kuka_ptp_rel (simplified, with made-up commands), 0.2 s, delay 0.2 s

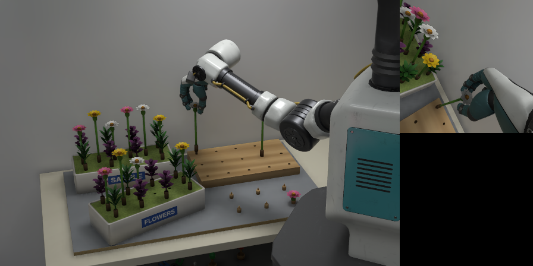R joints 43 29 65 11 -69 5, 614 -524 190, 4 -14 -99, 94 -33 8, 24, tips 16 27 125, 24 66 125, 6 66 126, -10 40 66, -22 39 59. Torso joints 376. Base. Camera -162 1010 989, 40 -80 -46, -90 -44 -2

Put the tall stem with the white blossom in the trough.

PTP_REL {A1 0.79, A2 -0.35, A3 -3.66, A4 0.82, A5 1.67, A6 -0.85}
GRIP(23.7)
